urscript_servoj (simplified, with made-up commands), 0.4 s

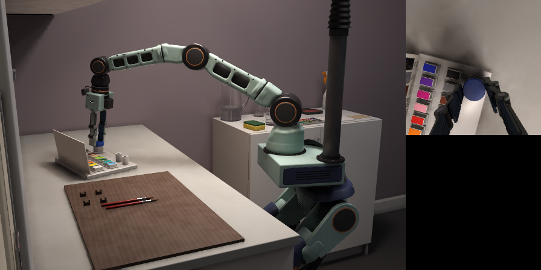R joints 21 55 8 46 -8 71 14, 696 -228 70, 13 -7 -99, -48 -88 0, 43. Torso joints 227. Base. Camera 534 1446 482, -14 -96 -24, -99 15 -1
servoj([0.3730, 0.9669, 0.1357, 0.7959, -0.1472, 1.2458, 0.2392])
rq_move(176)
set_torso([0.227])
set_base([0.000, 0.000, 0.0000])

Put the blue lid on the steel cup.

servoj([0.3729, 0.9861, 0.1328, 0.8226, -0.1480, 1.2024, 0.2421])
rq_move(192)
